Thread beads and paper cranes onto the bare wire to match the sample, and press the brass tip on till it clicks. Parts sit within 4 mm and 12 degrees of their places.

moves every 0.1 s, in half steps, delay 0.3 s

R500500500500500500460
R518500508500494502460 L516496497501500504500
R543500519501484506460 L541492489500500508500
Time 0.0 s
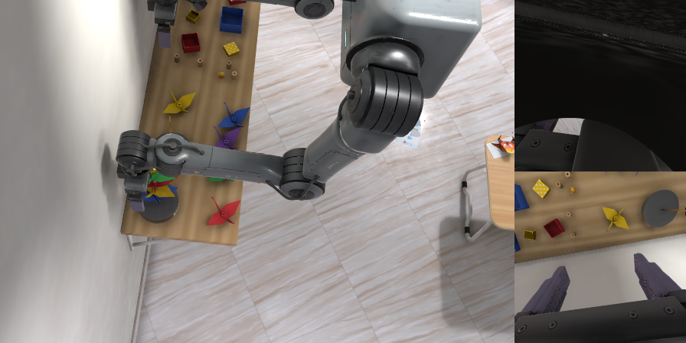C566 R473848501500600500492500400094e563806502 L463862392500600500508500600094e553806382

R555502525506468511460 L566492484501500512500
R543502521514448515460 L578488481501500516500
R535500519516438519471 L580484481501500516500
R535500521516436519500 L582484480501500516500
R540498522516434519500 L570486483501500514500
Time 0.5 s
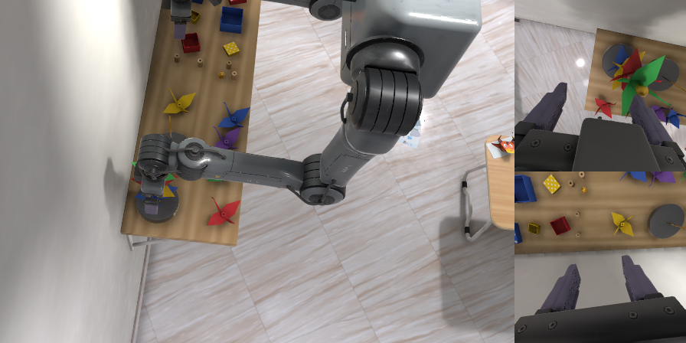C566 R482848506492600504516506401052e576808505 L475859389491600501508500600094e570808379

R543498521516434519500 L555490488500500510500
R546498523516436519500 L531494493501500506500
R548498522516438519500
R543498519514446517500 L500500500
R532500514511460512500
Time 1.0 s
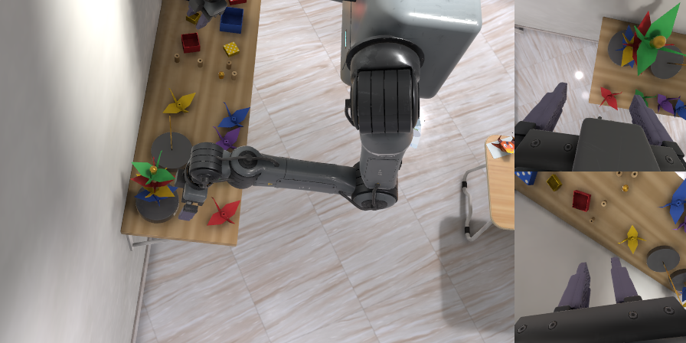C566 R494848512469595507567527431033e600806509 L492856385479598502508500600094e593806378

R520500508506476507500
hold
hold
hold
R500500500500500500500
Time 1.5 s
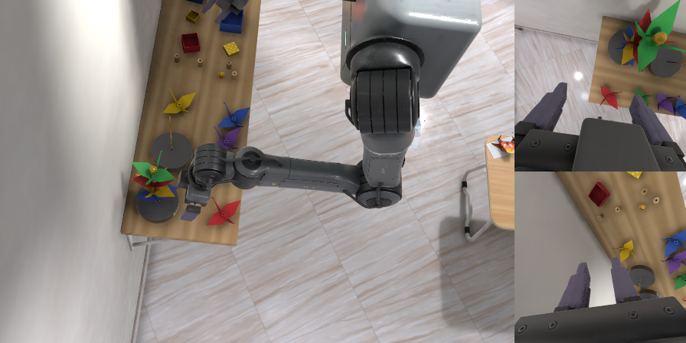C566 R501848515458591503582540459033e612803507 L492856385479598502508500600094e593806379

B500504500
B501515500
B502530500
B503543500
B503552499
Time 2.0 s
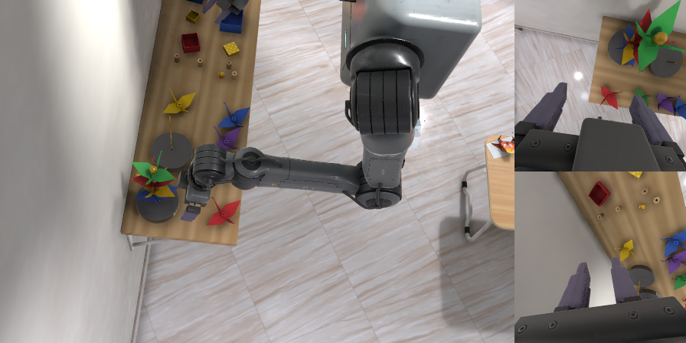C566 R501847513458591503582540459033e612803504 L492856383480598502508500600094e593806376

B503557499
B503558499
B503554500
B503547500
B502535500
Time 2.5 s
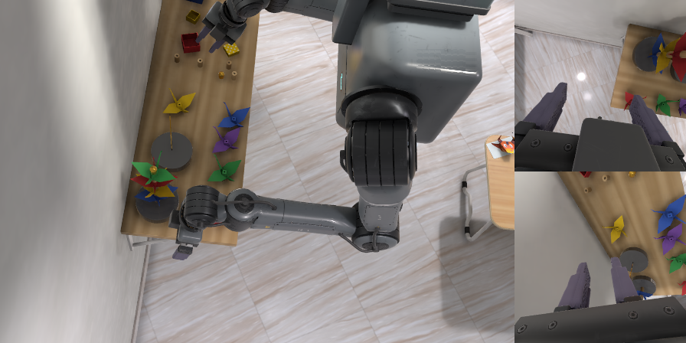C566 R497848484458591503582539459033e608803476 L487856355480598502509500600094e589806348

B501522500
R501500506
hold
hold
hold
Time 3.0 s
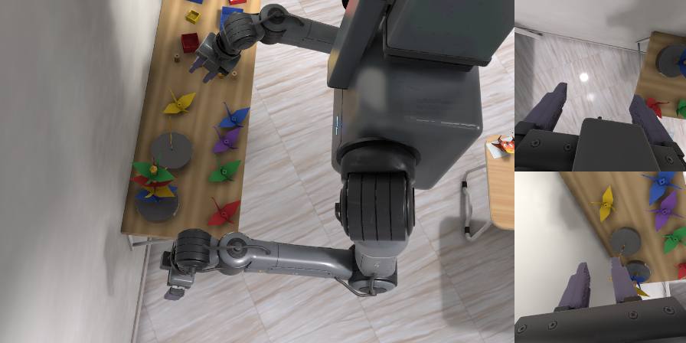C566 R495848467458591503582540459033e606803460 L485856338480598502509500600094e587806331

hold
hold
hold
R500506500e500506500 L500506500
R500520500e500520500 L500520500e500520500
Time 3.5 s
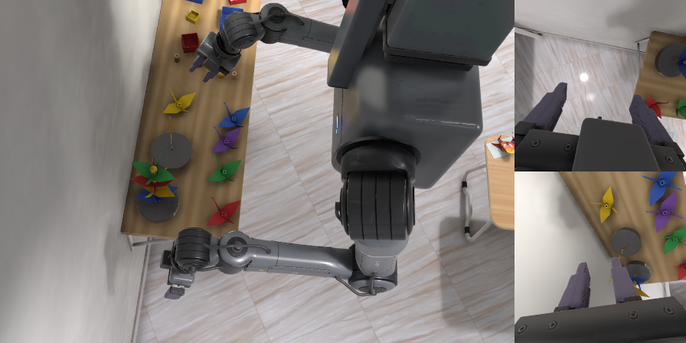C566 R495848468458591503582540459033e606803460 L485856339480598502509500600094e587806332

R500536500e500534502 L500536500e500534500
R500544500e501540506 L500544500e500540500
R500546500e502540508 L500544500e500540500
R500538500e500540498 L500538500e500540500
R502522498e497534488 L500524500e500532500
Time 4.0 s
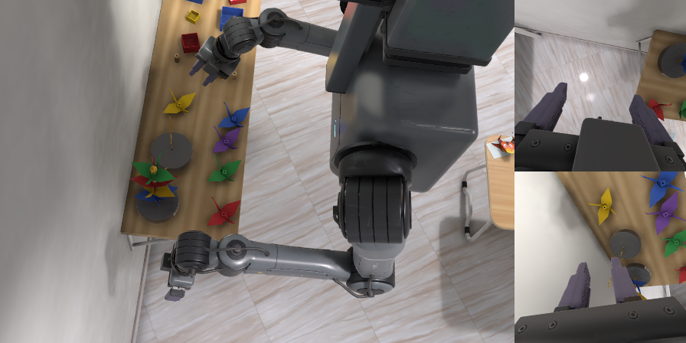C566 R495855468458591503582540459033e606809461 L485863339480598502509500600094e587812332

R500508498e498516490
hold
hold
hold
hold
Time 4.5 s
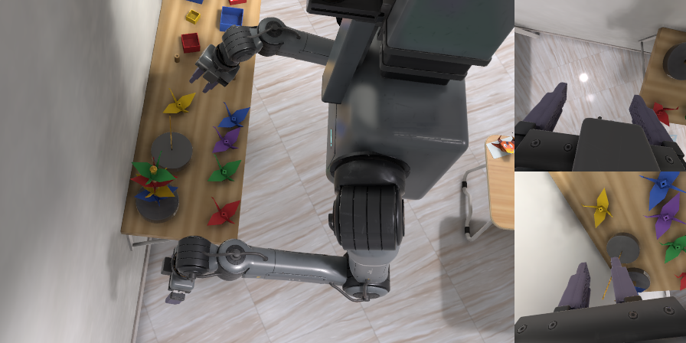C566 R495860468458591503582540459033e606816460 L485868339479598502509500600094e587819332

R502518518509486502500
R504536538519470502500
R508550556527456502500
R507558560532448505500
R508562564536444504500
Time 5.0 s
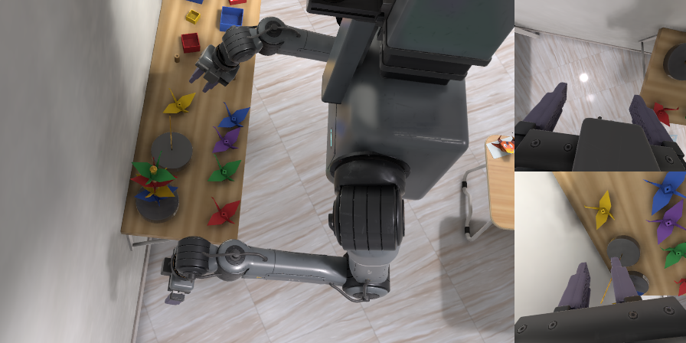C566 R495864472457590505586543471033e607814470 L485868339480598502509500600094e587818332

R511564567536444504500e500456592
R509568570536446504500
R510574574537448502500
R510576582539448502500
R510576582539448502500
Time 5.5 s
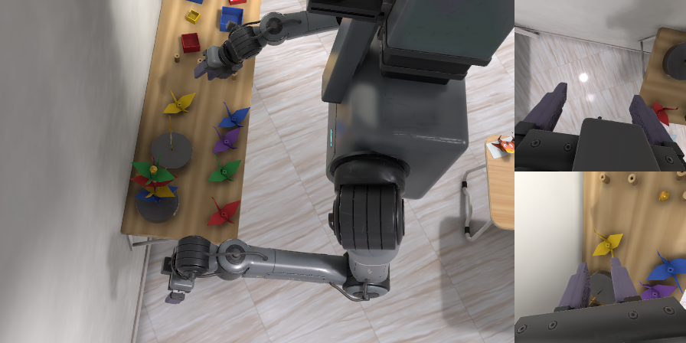C566 R497882490450586510584546531033e608802498 L485868339480598502509500600094e587819332

R509568572541450501500
R508560564543450499500
R507558560542452497500
R507556558538454498500
R508546545531464499500
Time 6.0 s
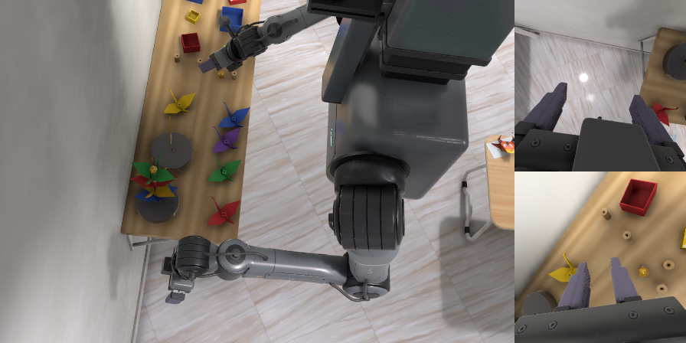C566 R500901511443580516555524580033e599798509 L485868339480598502509500600094e587819332

R505532534522474499500
R503516516512486499500
R499504504
hold
hold
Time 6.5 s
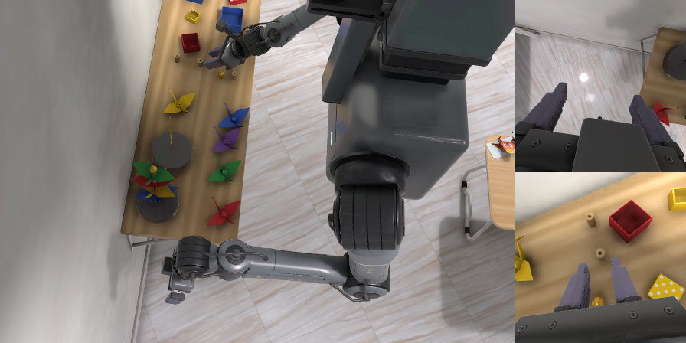C566 R501912522438577518528500596033e592799510 L485868339479598502509500600094e587819332

R484518503500502500500
R471534508
R468532505
R479524505500500500480
R491516504
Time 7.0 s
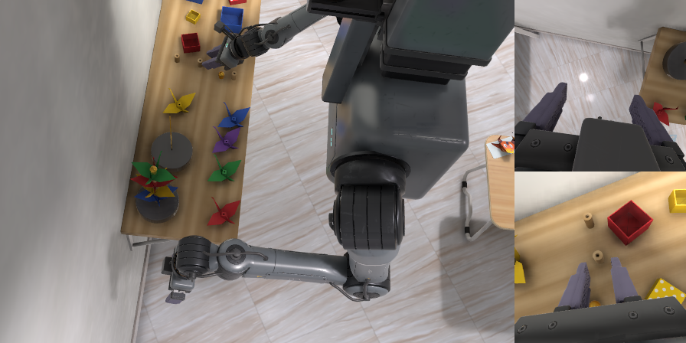C566 R498916523438576519529500596033e588803507 L485868339480598502509500600094e587819332

R496506501
R498502502
hold
hold
hold
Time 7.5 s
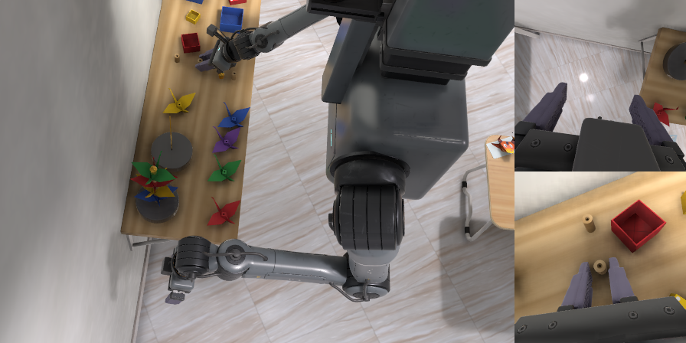C566 R494919524438576519529500596016e583805504 L485868339480598502509500600094e587819332

R500500500500500498496
hold
hold
R499466494
R499430484e547466535
R495414456500494500500e551462536
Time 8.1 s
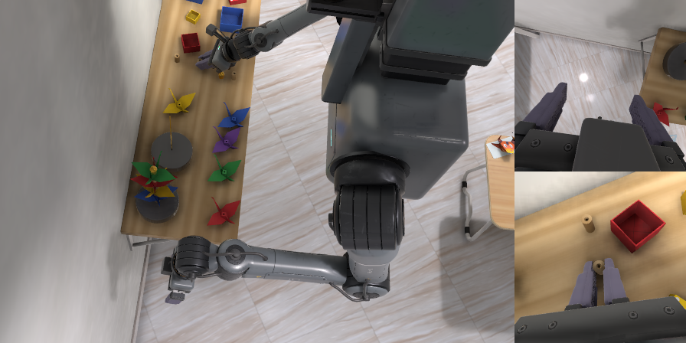C566 R494919524439577518529500596015e582805504 L485868339480598502509500600094e587819332

R488414419500488500500e538464533
R484418397500486500500e526470527
R483420395500486500500e516478519
R485422395498486500500e511486512
R485422393498486500500
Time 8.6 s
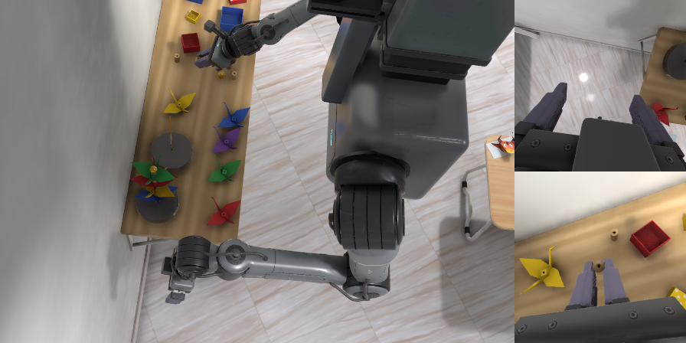C566 R492898508438577515522500597015e593796513 L485868339480598502509500600094e587818332

R483422393500486500500
R483424393500486500500
R485424393500486500500
R485424393500486500500
R485432393498488500500e483532469
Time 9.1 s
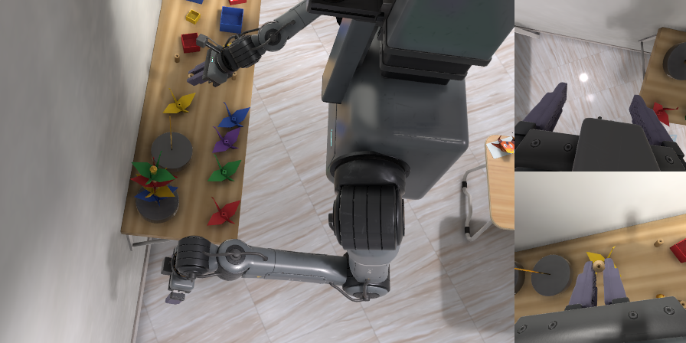C566 R488876479437577506510500600015e594794515 L485868339480598502509500600094e587819332

R483444393498490500500
R486466409
R490486435500498502500
R495496466
hold
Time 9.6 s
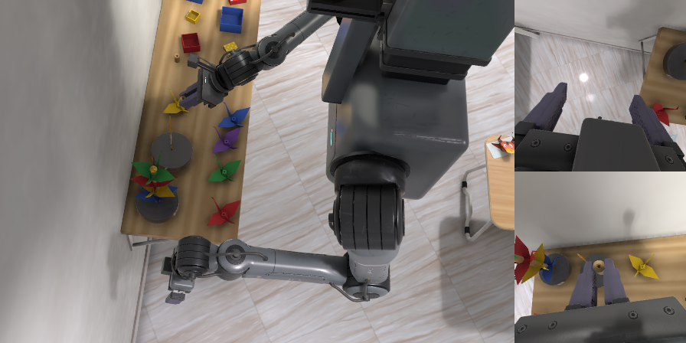C566 R484860450437577500500500600015e588803507 L485868339479598502509500600094e587819332

hold
hold
hold
hold
hold
hold
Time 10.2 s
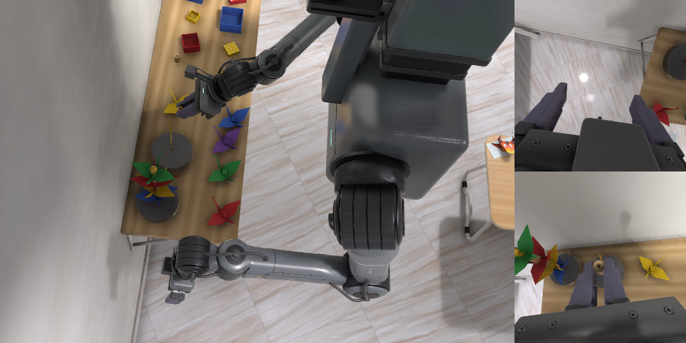C566 R483859446436577499500500600015e586805505 L485868339480598502509500600094e587819332

hold
R478502501
R459504501
R463508498
R484516500e495512485
R496520501e502508489
R500522500
R500526500
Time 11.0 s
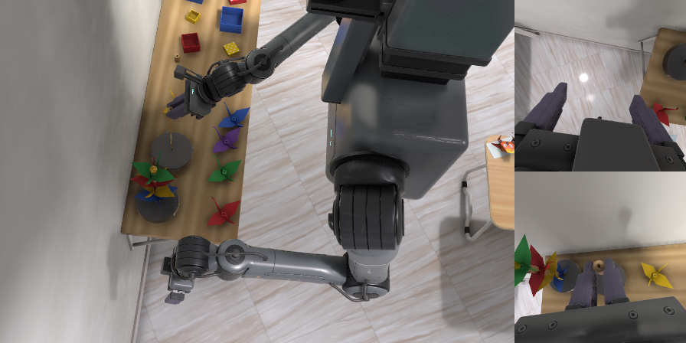C566 R477861446436577499500500600015e583807501 L485868339480598502509500600094e587819332

R500534500
R500546500
R500558500
R500568500
R500576500e496514472
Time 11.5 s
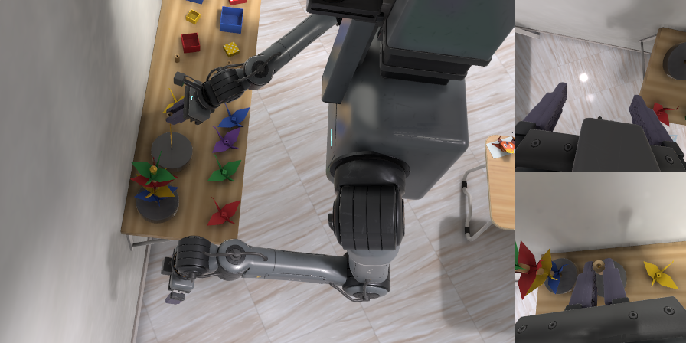C566 R477870446436577499500500600015e582809499 L485868339480598502509500600094e587819332

R500580500e495516468
R502580500e489516470
R500578500e485516470
R500576500e485516468
R500576500e482514465
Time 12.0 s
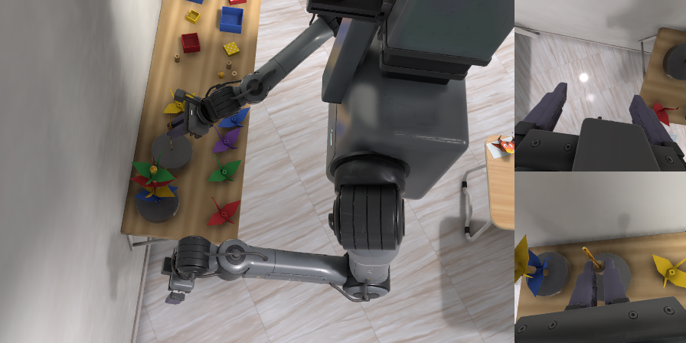C566 R477891446436577499500500600015e580812492 L485868339480598502509500600094e587819332

R502572500
R502556500
R502536500500500498513
R500516500
hold
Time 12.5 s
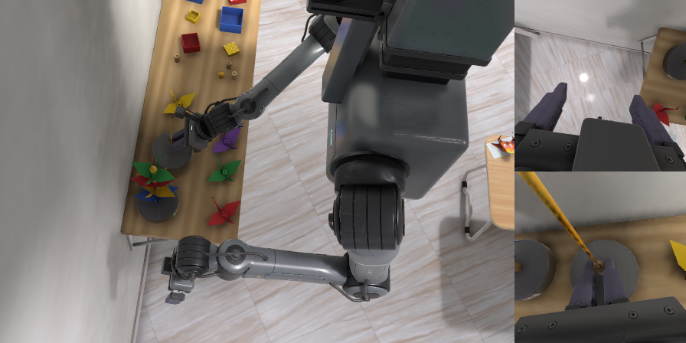C566 R477911446436577499500500600015e575816483 L485868339479598502509500600094e587818332

hold
hold
hold
hold
hold
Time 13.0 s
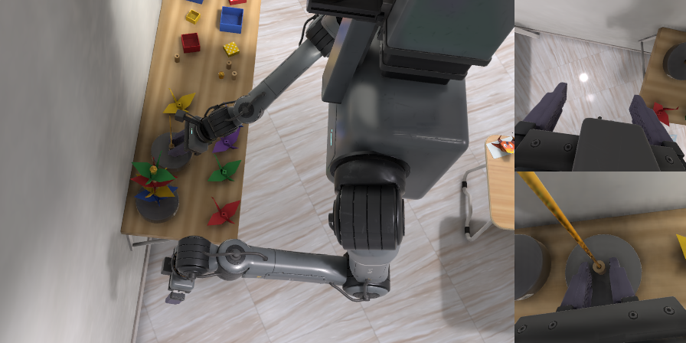C566 R477913446436577499500501600028e574816482 L485868339480598502509500600094e587818332

R523476503
R549456508497504497489
R573470523486522485500
R581490535476542473500e567486518
R587500540472550467500e571488507
R589504544472552465500e567488500
R593504549476554466500e568488491
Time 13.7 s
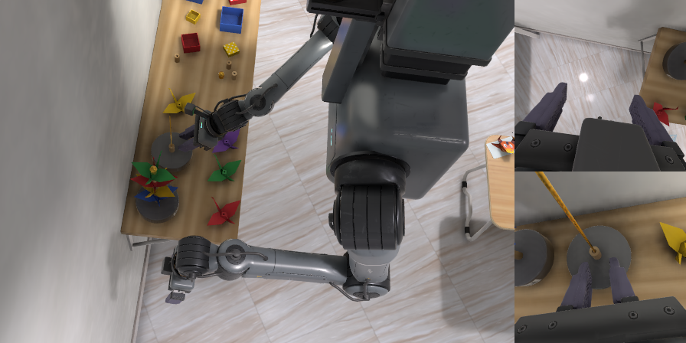C566 R489907449443582500511507599028e587813489 L485868339480598502509500600094e587818332

R595502549480556465500e567490479
R591502542485556467500e559496462
R578502536489554470500
R559502528493544475500
R544502521494532481500
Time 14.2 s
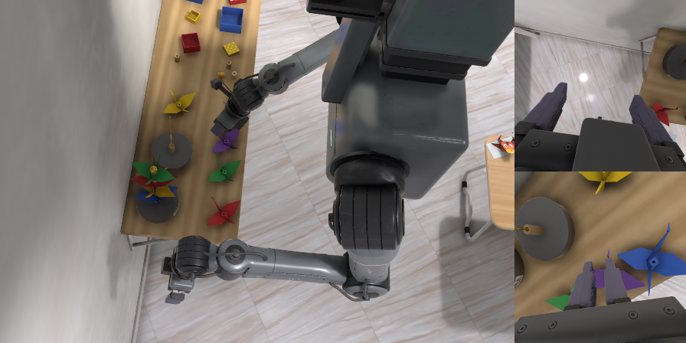C566 R514907462473596502563516576017e605810485 L485868339480598502509500600094e587819332

R523500511
R507500503499504496500
hold
hold
R500522498
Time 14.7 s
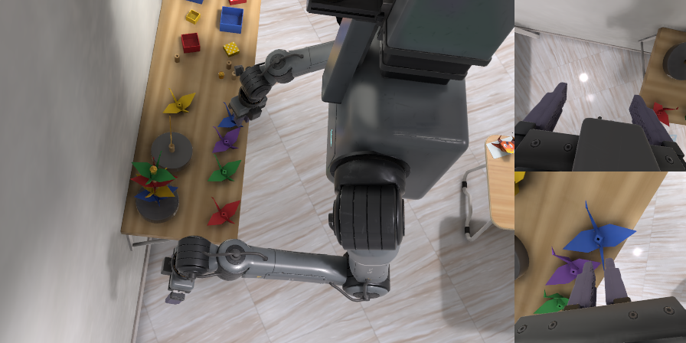C566 R527907468490599502584508553017e611811477 L485868339480598502509500600094e587818332

R498544500
R498550500502500502500
R500546500
R500536498
R500526498500500500489
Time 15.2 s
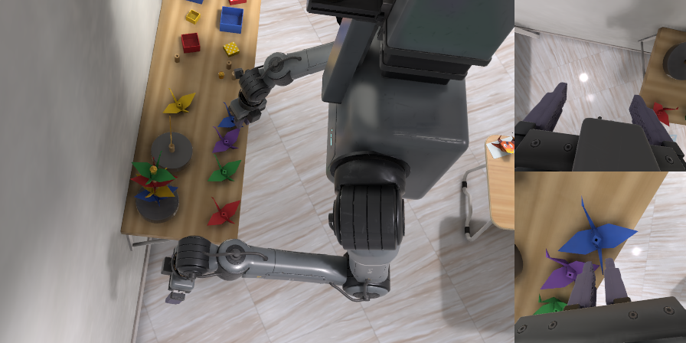C566 R526914468491600502584507553017e607812478 L485868339480598502509500600094e587818332

R498514500
R500506500
hold
hold
hold
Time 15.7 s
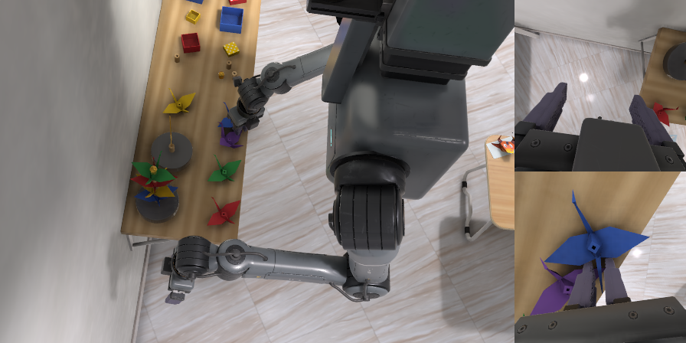C566 R526921468490599503584507553017e603813478 L485868339480598502509500600094e587818332

hold
hold
hold
R506468499e523492495
R517434494e548482496
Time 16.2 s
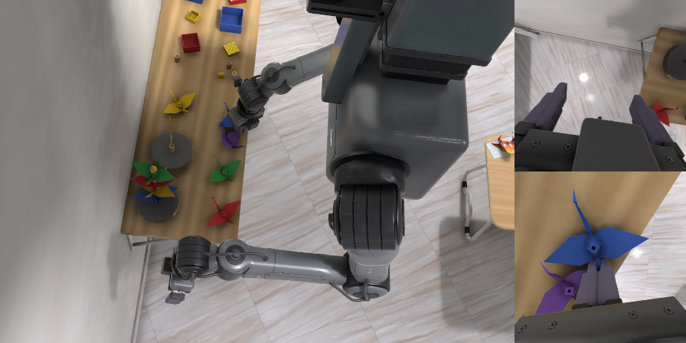C566 R526921468490599503584507553005e603813478 L485868339480598502509500600094e587818332

R545422482500502500500
R559420469500504500500
R520412459500512500500
R462404455500520500500
R425404455500524500500
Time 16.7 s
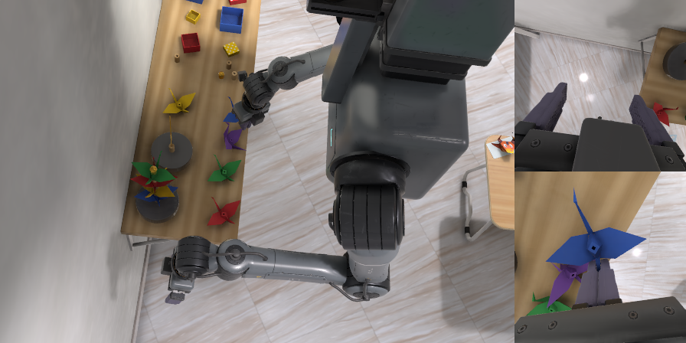C566 R533908465490599503585507552005e617807478 L485868339480598502509500600094e587818332

R417408459500524500500
R416412461500524498500
R412414462500522498500
R409416458500520500500
R409422456500518500500
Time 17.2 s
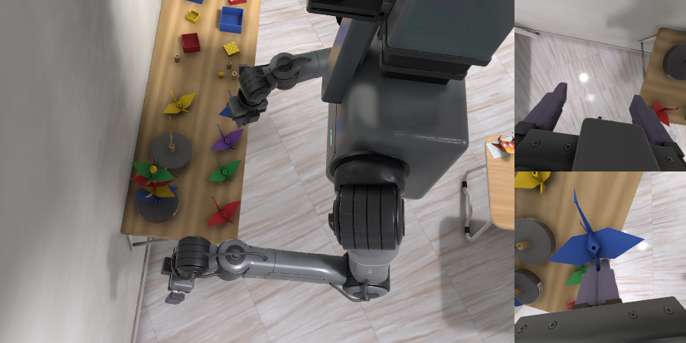C566 R520882453491599505593507535005e610813468 L485868339480598502509500600094e587818332

R406442447500514500500
R409464438500508500500
R426482444
R450494460
R477500478
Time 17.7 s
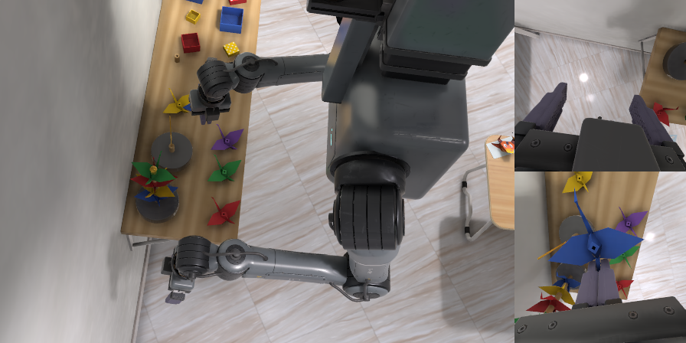C566 R495863440492600506598507519005e582821460 L485868339479598502509500600094e587818332

R492502493
hold
R500500500
R498500502
R482500512
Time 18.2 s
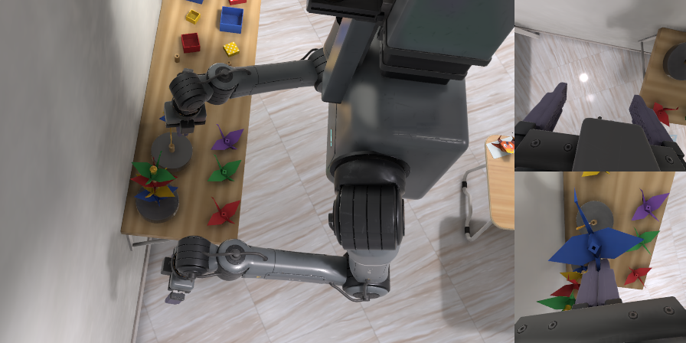C566 R485861433492600506598506519005e574821458 L485868339480598502509500600094e587818332

R466502522
R465504520
R477510515
R490514508
R497518505
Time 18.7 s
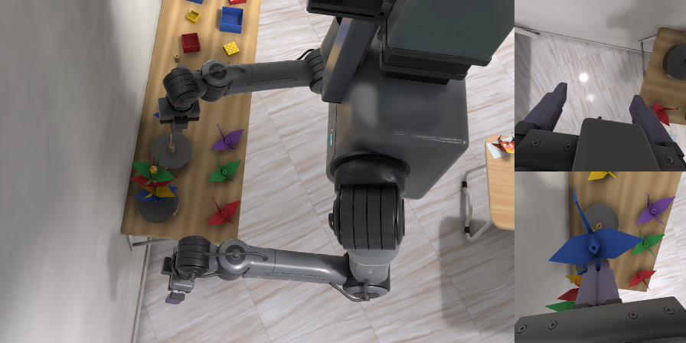C566 R480862436492600506598507519005e570821457 L485868339479598502509500600094e587818332

R500522502
R502528500
R500534500
R500540500
R500552500
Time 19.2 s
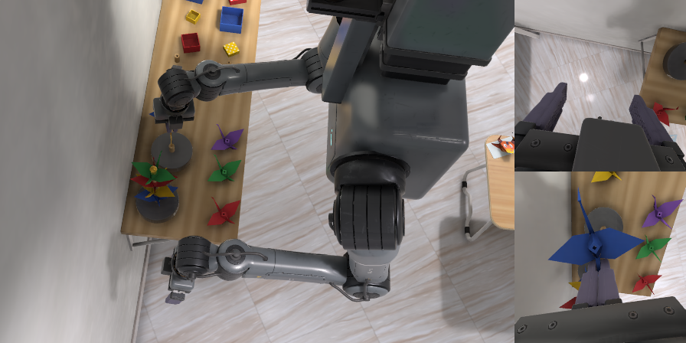C566 R478867437492600506598507519005e569820458 L485868339480598502509500600094e587818332

R500566500
R500572500
R500574500
R500574498
R500572500e487500499
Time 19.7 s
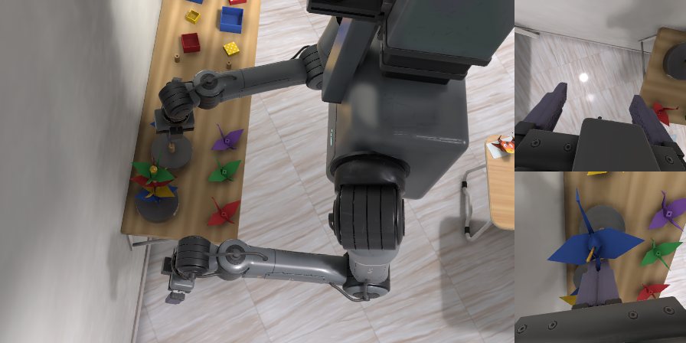C566 R478883438492600506598506519005e568820461 L485868339480598502509500600094e587818332

R500572500
R500568500500500500497
R500550500
R500532500500500502511
R500514500
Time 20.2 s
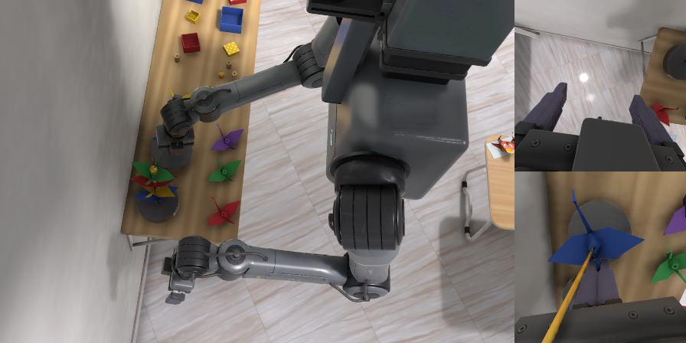C566 R478903437493600506598506519005e564820461 L485868339480598502509500600094e587819332

hold
hold
hold
R500500500
hold
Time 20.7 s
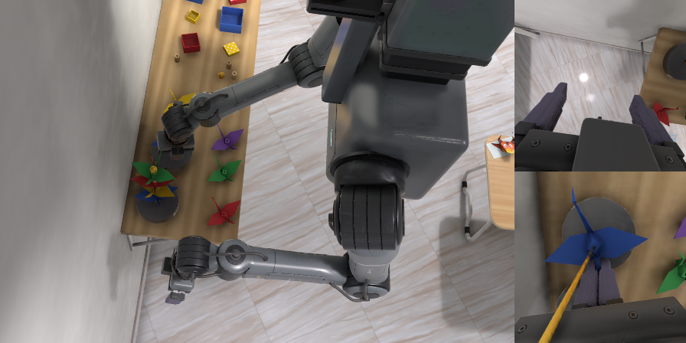C566 R478908437492599506598507519016e563820461 L485868339480598502509500600094e587819332

hold
R500464500
R507430503500500500516
R542426513
R582440527
R606470544500496500500
R607500560503492503500
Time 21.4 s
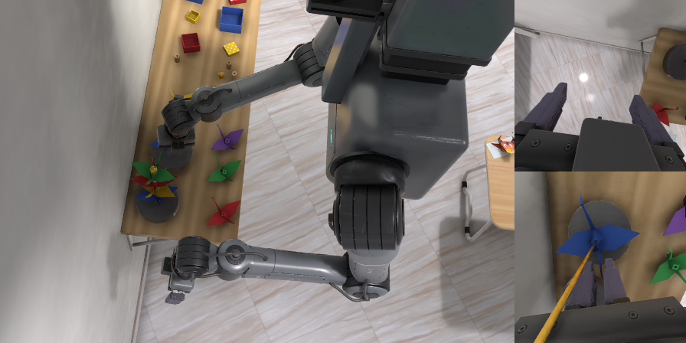C566 R482896438491599506598507519016e570820463 L485868339479598502509500600094e587819332

R589520579505486505500e598476554
R567528592510478508500e574470566
R550530596519464514500e545454611
R542530597527450519500
R540530606529444520500
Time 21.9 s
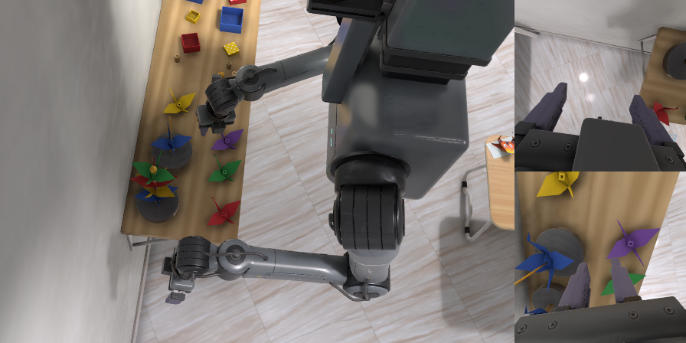C566 R506896456486599509595510529032e597816477 L485868339480598502509500600094e587818332

R543532611529444520500
R544534615529446520500e500432586
R542534616527448521500
R539534612527450521500
R536530607527452519500
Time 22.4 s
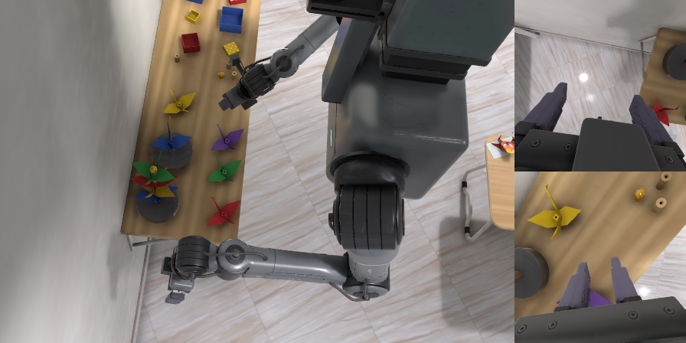C566 R518904486460589521566512575032e598797511 L485868339480598502509500600094e587818332

R530524581519462514500
R521516557512474510500
R510508527508486507500
hold
R500502498
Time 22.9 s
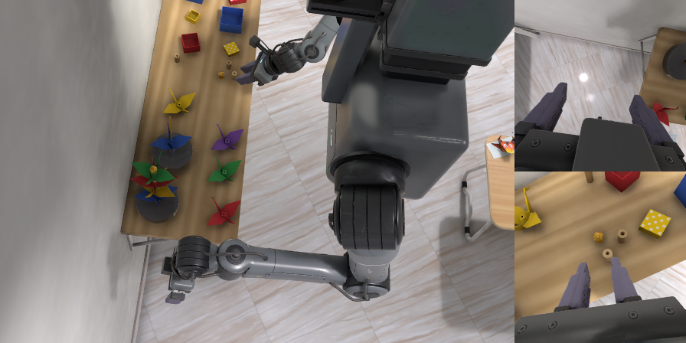C566 R527912511440578518530501595032e598790517 L485868339480598502509500600094e587818332

hold
R498502500
R486518503
R473534506500502498500
R471534506
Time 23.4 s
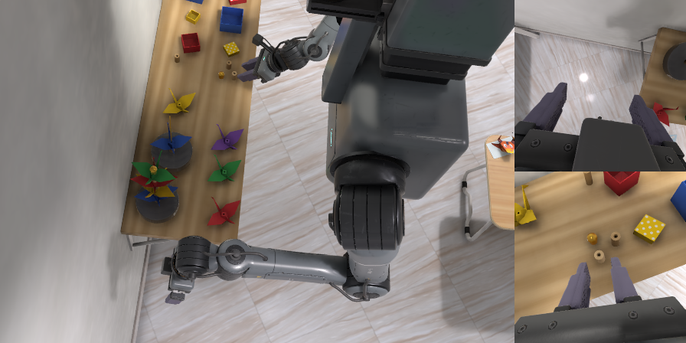C566 R527912512438576518528500596032e598791517 L485868339480598502509500600094e587818332

R479524505500500500480
R491514504500500500500
R497508503
R498502500
hold
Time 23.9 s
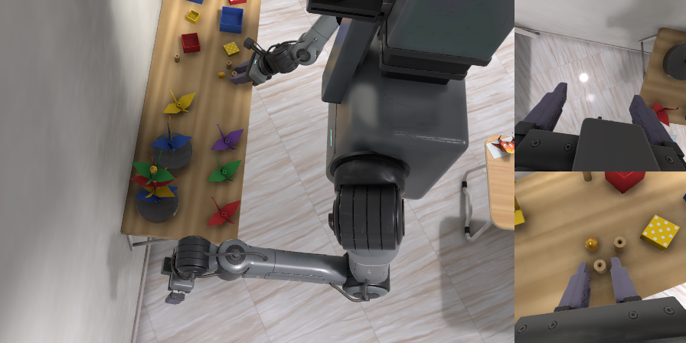C566 R521919513439577519529500596027e594797512 L485868339480598502509500600094e587818332

hold
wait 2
R497466497
R491430488
R477414462500494500500
R460414431500488500500
